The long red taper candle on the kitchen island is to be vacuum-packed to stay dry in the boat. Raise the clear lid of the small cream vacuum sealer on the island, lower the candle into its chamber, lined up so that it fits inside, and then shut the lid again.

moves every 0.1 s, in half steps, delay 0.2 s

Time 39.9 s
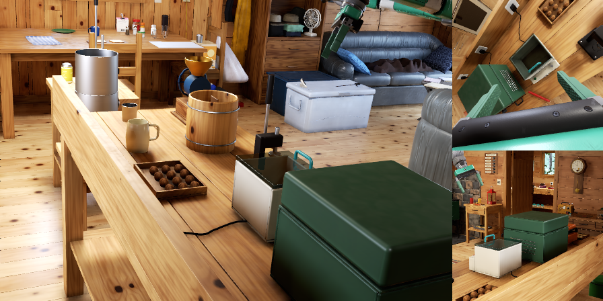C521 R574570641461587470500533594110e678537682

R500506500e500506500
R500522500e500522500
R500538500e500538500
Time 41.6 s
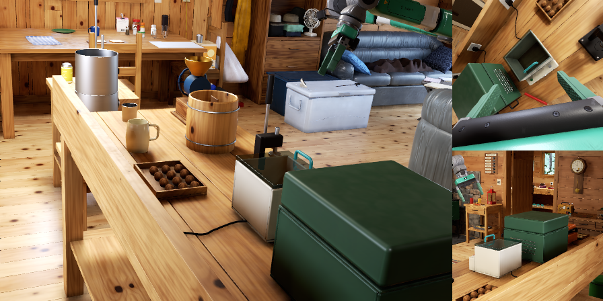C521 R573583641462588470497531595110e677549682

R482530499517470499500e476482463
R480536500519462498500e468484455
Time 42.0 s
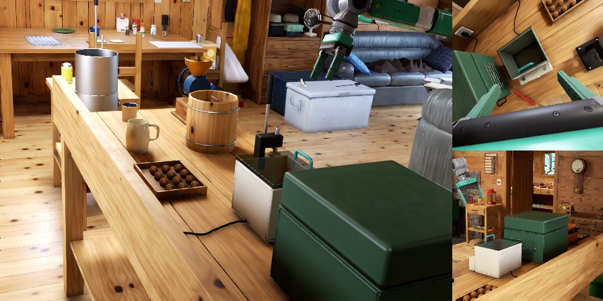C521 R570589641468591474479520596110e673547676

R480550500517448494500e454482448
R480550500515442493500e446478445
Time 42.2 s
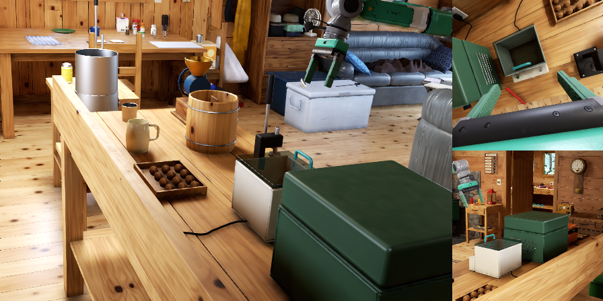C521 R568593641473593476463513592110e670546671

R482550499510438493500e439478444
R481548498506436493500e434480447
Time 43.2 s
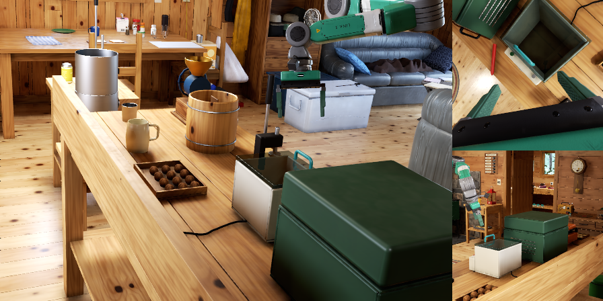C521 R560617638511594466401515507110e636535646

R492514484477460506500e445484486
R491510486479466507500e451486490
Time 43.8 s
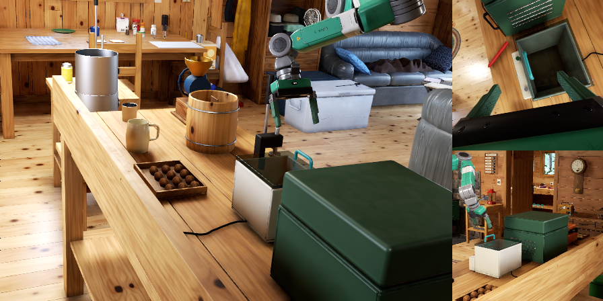C521 R557621633523585453407504463110e619531641

R498500496
hold
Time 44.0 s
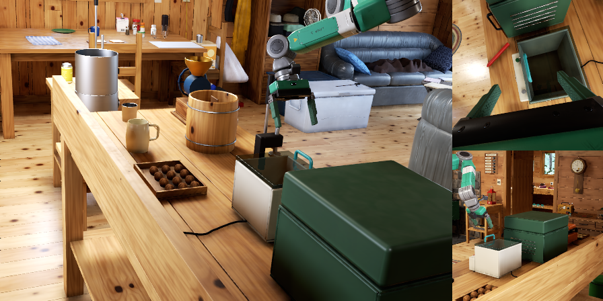C521 R557621632524583450409501458110e616530640

hold
R504510494500500500471
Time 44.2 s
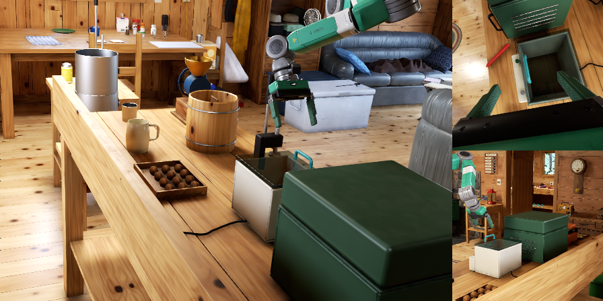C521 R557621632524583450410500457110e615529640

R509524485500500500460
R517544470500500500460
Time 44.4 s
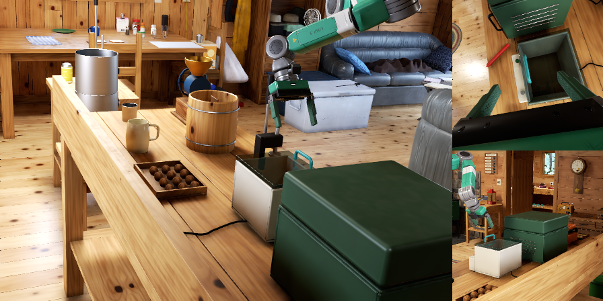C521 R557621632524583450410500457109e615529640

R523560459500502500460
R523564459500502500463
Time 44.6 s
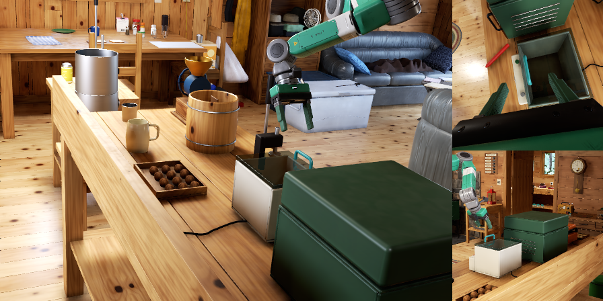C521 R558625630524583450410500457067e615531640

R518560463e506530499
R512546473
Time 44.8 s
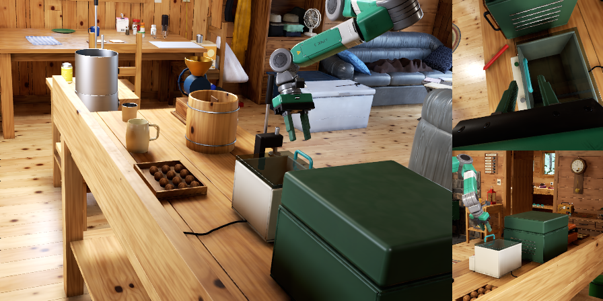C521 R561632625524583450410500457029e617534640

R509532481
R506518489
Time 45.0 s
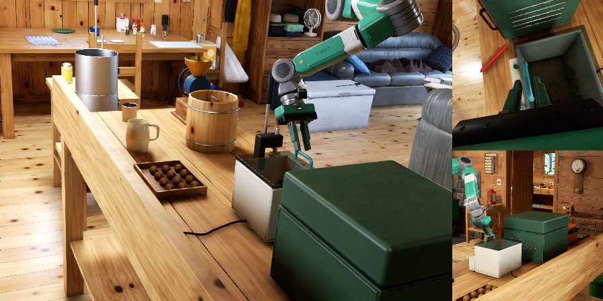C521 R562638622524583450409500457023e618538640

R503510492
hold
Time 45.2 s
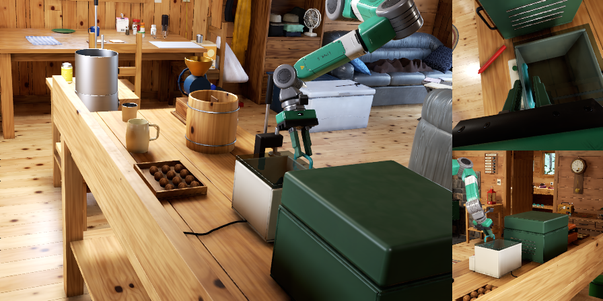C521 R563640620524583450409500458023e618540640

hold
R500500500500500500485
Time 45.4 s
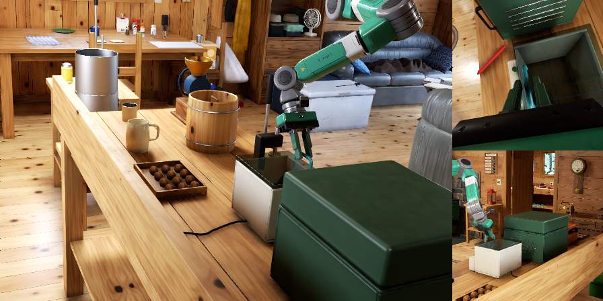C521 R563641619524583449409500458023e618540640

hold
hold
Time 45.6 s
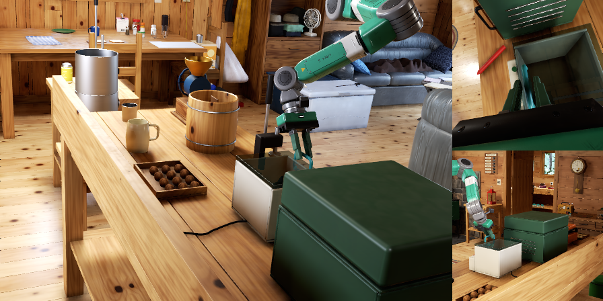C521 R563641619524583449409500458023e618541640

hold
hold
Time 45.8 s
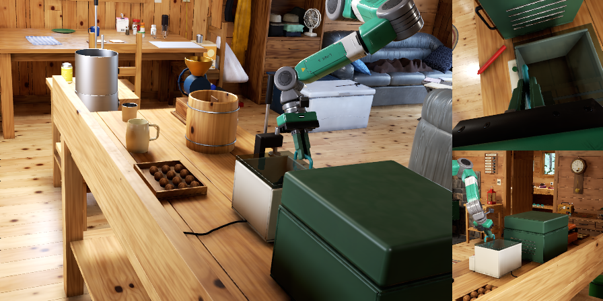C521 R564641619524583450409500458010e618541640

R498500501500500500497
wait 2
R495486498
R489468496503500497500
R476442491503500492500
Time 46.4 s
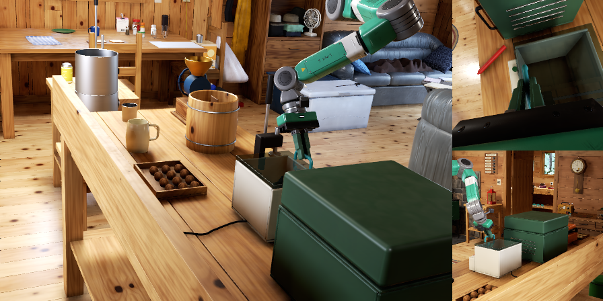C521 R564641619524583450409500458010e618541640

R465422485504500489500e466448498
R448416478503500488500e453448498
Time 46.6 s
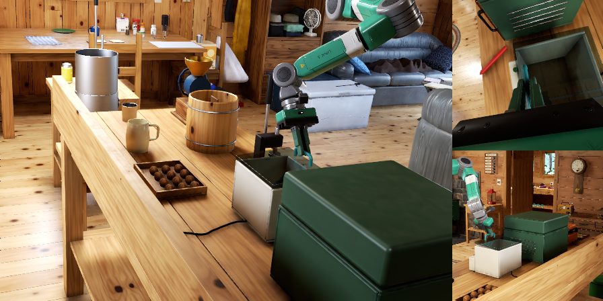C521 R563637619526583451410503457010e618539640

R436418472505500487500e440456499
R425426466505500487500
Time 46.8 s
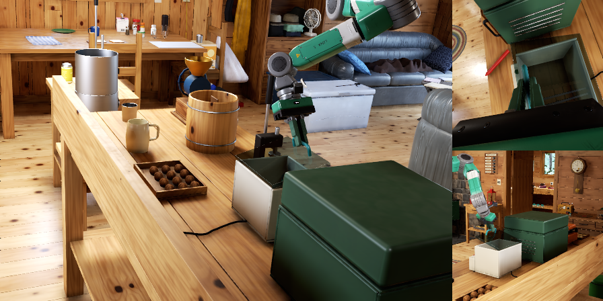C521 R559629617530583453410508458010e615534639

R419438463503500488500
R412452461503500488500
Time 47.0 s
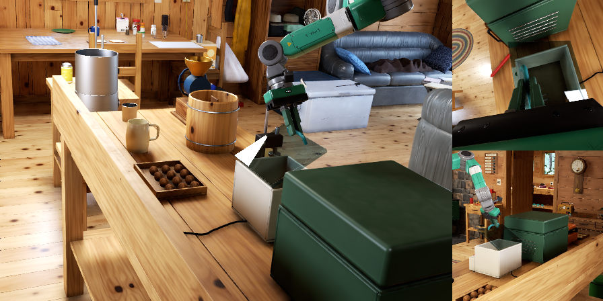C521 R553620614535583455410515458010e609529639

R408464459504500489500
R405478456504500489500
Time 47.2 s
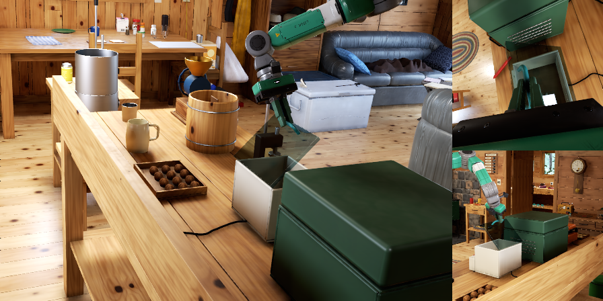C521 R545614611539581457411520459010e601527639

R406492458503498488500
R408504459503498488500
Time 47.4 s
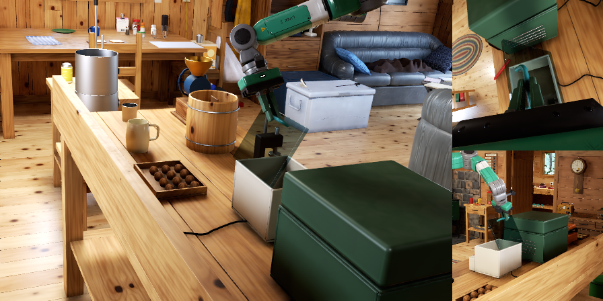C521 R536610606542581459412525460010e592527640

R422512464503500488500
R442514474502500490500
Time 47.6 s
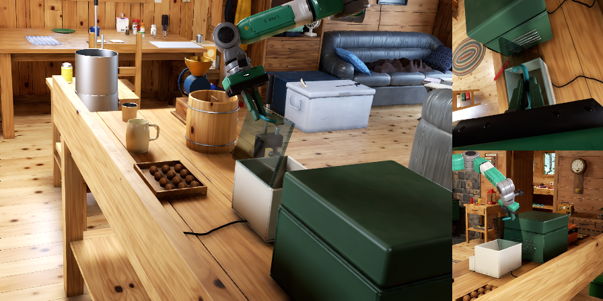C521 R526609602546579461414530460010e581530641

R460514481
R475510489499498498500
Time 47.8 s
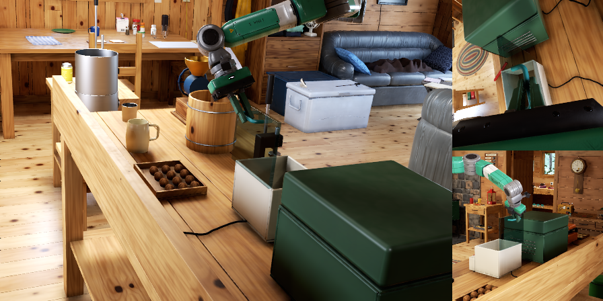C521 R518610598550578462415535461010e569535644

R486506493497498499513
hold
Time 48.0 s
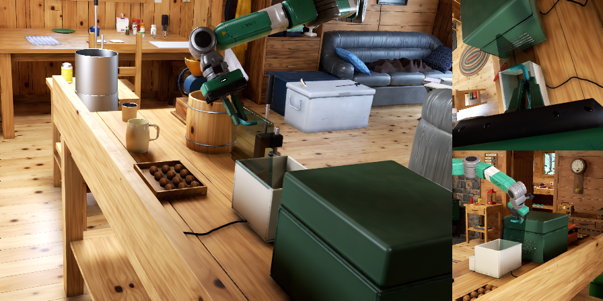C521 R515612597551578463415536461010e563538647

hold
hold
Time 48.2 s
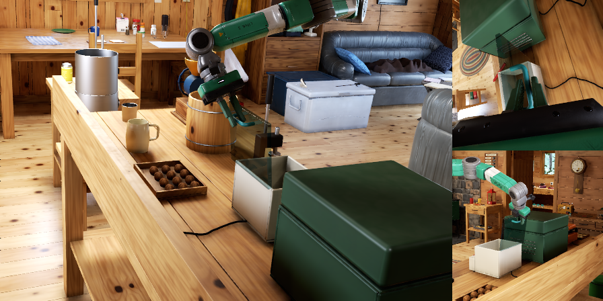C521 R514612596551577463416537461023e561539648

R500500500500500500500
hold
hold
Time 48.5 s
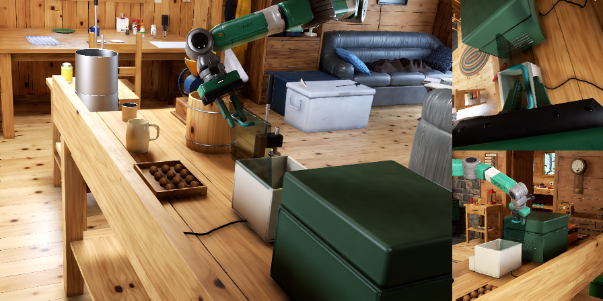C521 R514612596551577462416537461023e560540648

R492490506
R484474512
R473448523
R475428531
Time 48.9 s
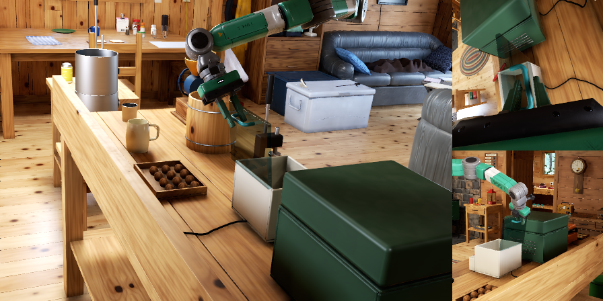C521 R513612596551577462416537460023e560539648

R512424530503504501500
R559434523505508502500
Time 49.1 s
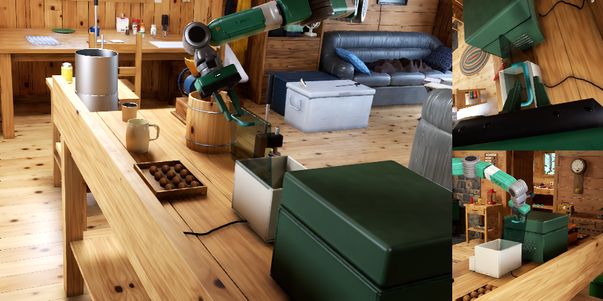C521 R511607598551577462416536460023e559537649

R595458516509512505500
R605482513512514508500
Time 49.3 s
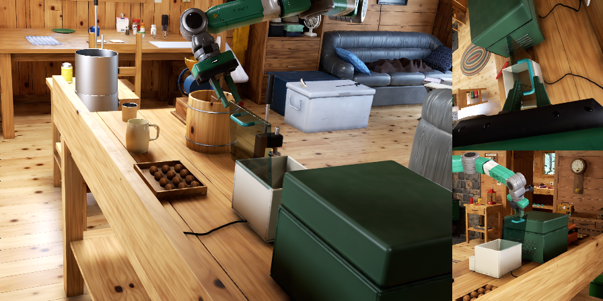C521 R510599602550578462415536462023e561531648

R612504508512516508500
R609518507512518508503
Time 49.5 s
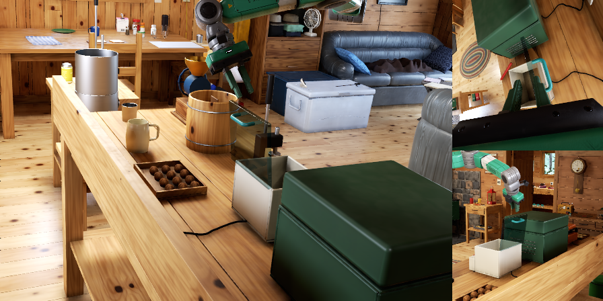C521 R519594604547579461413535467023e573524644

R606530506513520509500
R603536503511520510505
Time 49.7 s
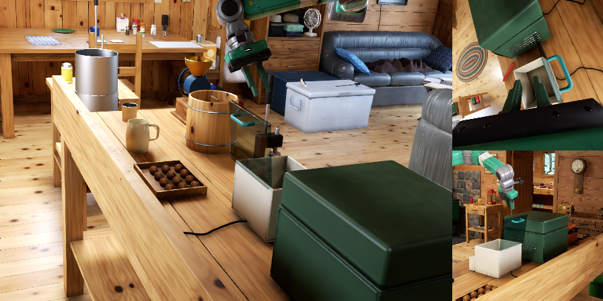C521 R530593605542582462410534473023e587520642

R603544503511520510500
R598550503511520510504e616502517
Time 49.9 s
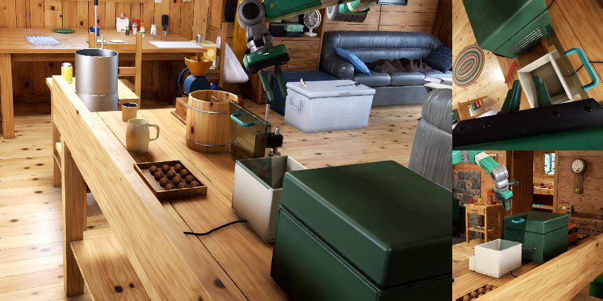C521 R541596606536585462407532482026e601518641

R597556504510520508500
R592558504509522509505
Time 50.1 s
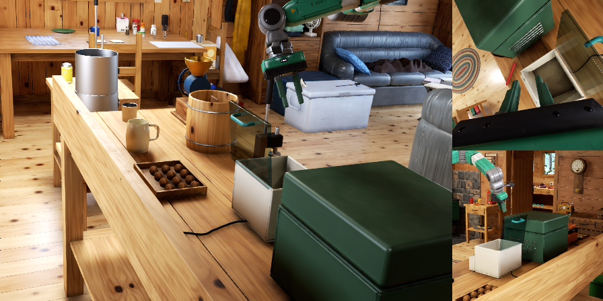C521 R552601606530588463405529490030e614518642

R591562502509522509500
R589564501507522510505
